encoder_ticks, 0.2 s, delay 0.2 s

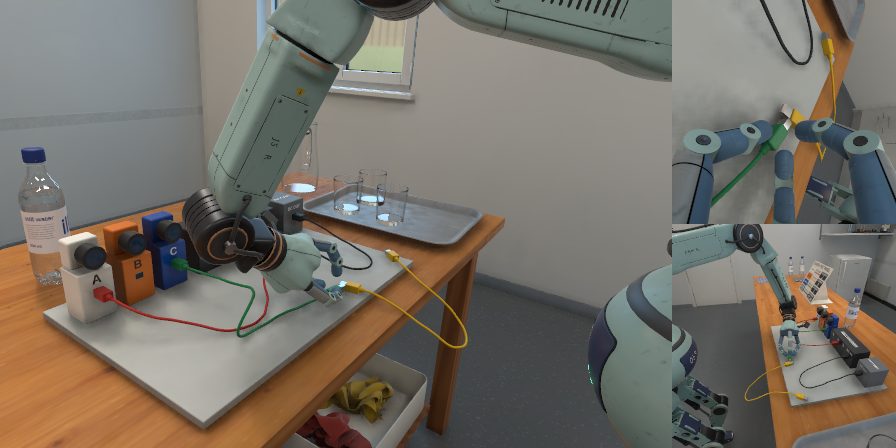R joints -21 65 83 131 -72 36, 460 2 44, -14 -80 -59, -90 -15 42, 24, tips 0 -20 146, 17 10 145, -17 10 145. Torso joints 291. Base. Camera 95 548 389, 52 -78 -34, -82 -56 5
1813,2783,2987,3534,1234,2463,24,0,-20,146,17,10,145,-17,10,145,291,0,0,2048

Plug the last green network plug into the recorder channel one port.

1816,2793,2984,3528,1240,2468,28,0,-22,147,18,11,146,-20,11,147,291,0,0,2048
